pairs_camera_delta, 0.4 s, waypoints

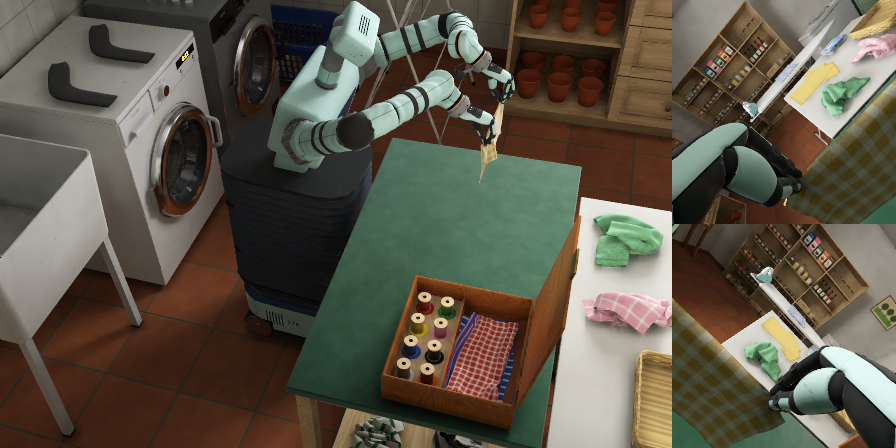R 402 -226 2073, 25 74 62, 90 6 -43, 0, tips 13 37 105, 18 47 105, 4 42 106. L 478 -356 2201, 24 74 62, -91 -6 41, 0, tips 12 -31 104, 19 -38 104, 4 -40 104. Base. Camera 1550, -5 -72 -69

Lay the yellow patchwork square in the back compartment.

R: position x=+1 y=-2 z=+1 thumb thumb_x=+2 thumb_y=+21 thumb_z=-9 index index_x=-1 index_y=-11 index_z=-5 middle middle_x=+0 middle_y=-8 middle_z=-4 | L: position x=+1 y=-1 z=+2 thumb thumb_x=+2 thumb_y=-17 thumb_z=-6 index index_x=-3 index_y=+12 index_z=-6 middle middle_x=+0 middle_y=+4 middle_z=-2 | base forward=+0 left=-11 turn_left=+0.0
